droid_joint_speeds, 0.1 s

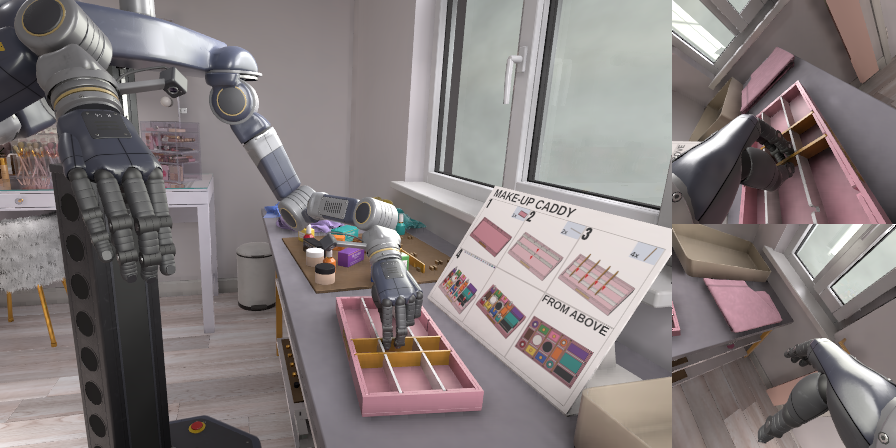R joints 81 68 -66 127 54 -100 48, 401 -331 1013, 0 0 -100, 94 -34 0, 96, tips 15 -12 123, 21 106 124, 4 106 125, -13 107 122, -28 104 102. L joints 32 33 -62 78 48 -52 -33, 548 46 771, 14 -7 -99, -59 80 -14, 1, tips 15 -38 124, 25 -54 126, 6 -55 125, -10 -43 55, -22 -42 50. Torso joints 559. Base. Camera 762 -610 1143, -43 87 -24, 89 45 2

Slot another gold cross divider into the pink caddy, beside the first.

[0.00, 0.00, 0.00, 0.00, 0.00, 0.00, 0.00, 0.00, 0.000, 0.000, 0.000, 0.000, 0.000, 0.000, 0.000, 0.000, 0.000, 0.000, 0.000, 0.000, 0.000, 0.000, 0.000, 0.00, 0.00, 0.00, 0.00, 0.00, 0.00, 0.00, 0.93, -0.001, 0.015, 0.001, 0.001, -0.016, 0.001, -0.005, -0.016, 0.001, 0.000, 0.000, 0.000, 0.000, 0.000, 0.000, 0.000, 0.000, 0.000, 0.00]
